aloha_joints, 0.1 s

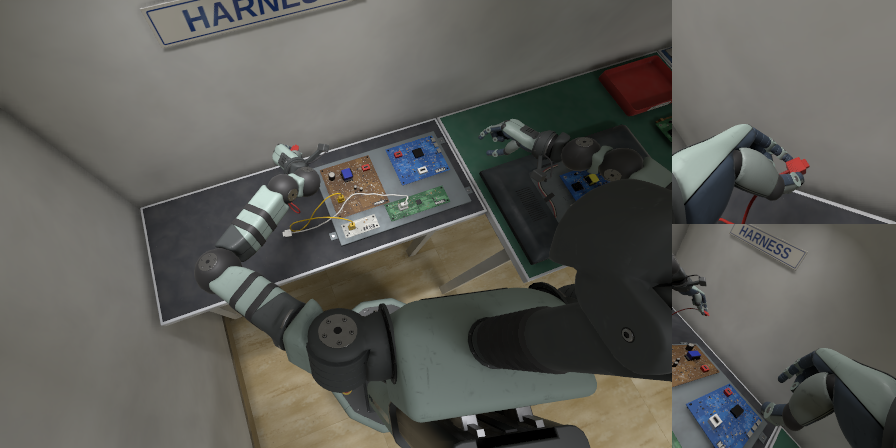R joints 93 81 84 118 23 -3 -75, 505 -224 253, 23 45 -86, 82 38 42, 19, tips 13 17 104, 13 62 105, 5 36 62, -8 34 55. L joints 59 52 110 101 32 64 -19, 620 267 141, 59 -26 -76, -54 -83 -14, 7, tips 13 -25 104, 13 -52 106, 6 -37 55, -8 -35 49. Torso joints 763. Base. Camera 73 224 985, 34 -6 -94, -13 -99 1
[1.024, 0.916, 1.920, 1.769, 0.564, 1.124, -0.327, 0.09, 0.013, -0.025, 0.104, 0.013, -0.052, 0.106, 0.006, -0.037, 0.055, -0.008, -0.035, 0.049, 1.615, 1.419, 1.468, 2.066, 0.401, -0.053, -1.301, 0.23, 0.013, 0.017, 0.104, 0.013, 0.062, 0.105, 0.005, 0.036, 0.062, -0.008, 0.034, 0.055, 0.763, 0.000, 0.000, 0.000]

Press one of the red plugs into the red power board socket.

[1.083, 0.917, 1.848, 1.781, 0.544, 1.062, -0.448, 0.00, 0.013, -0.032, 0.103, 0.014, -0.045, 0.104, 0.005, -0.037, 0.055, -0.008, -0.036, 0.049, 1.614, 1.419, 1.468, 2.066, 0.400, -0.053, -1.302, 0.24, 0.013, 0.017, 0.105, 0.013, 0.061, 0.105, 0.005, 0.036, 0.063, -0.008, 0.033, 0.056, 0.763, 0.000, 0.000, 0.000]
